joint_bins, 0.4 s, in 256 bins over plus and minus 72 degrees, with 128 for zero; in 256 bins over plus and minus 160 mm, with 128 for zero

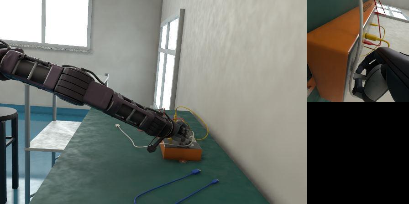R joints 100 121 -126 59 24 17 1, 126 -804 53, 8 -87 -49, 100 5 7, 1, tips 10 30 90, 15 50 93, 6 38 52, -9 36 47, -18 35 43. Torso joints 586. Base. Camera -806 -610 376, 98 -5 -20, -4 -100 9

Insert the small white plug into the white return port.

128 129 128 128 128 129 128 0 128 128 128 128 128 128 128 128 128 128 128 128 128 128 128 128 128 128 128
